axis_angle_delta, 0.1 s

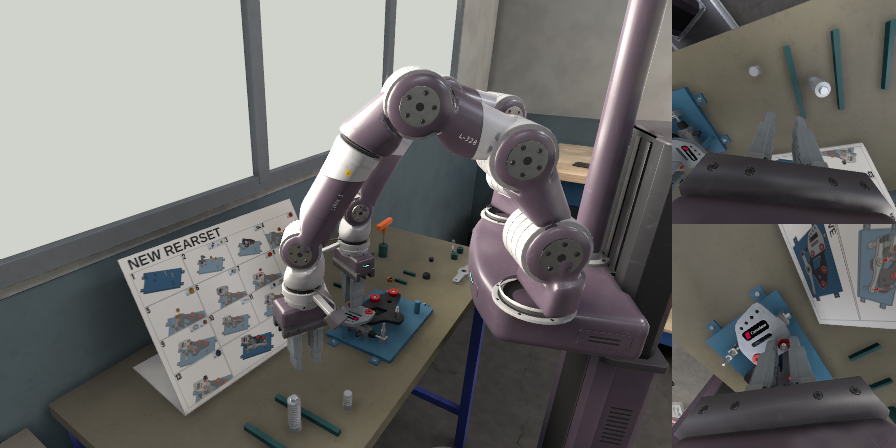R 400 34 76, 0 0 -100, 73 -68 0, 19. L 432 277 101, 0 0 -100, 73 68 0, 27. Base. Camera 228 864 623, 23 -89 -39, -97 -25 0

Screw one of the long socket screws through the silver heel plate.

right position: 0.0 0.0 0.0; rotation: -0.48 -0.74 0.47 0.1; gripper: 2.1
left position: 0.0 0.0 0.0
base: 0.0 0.0 0.0
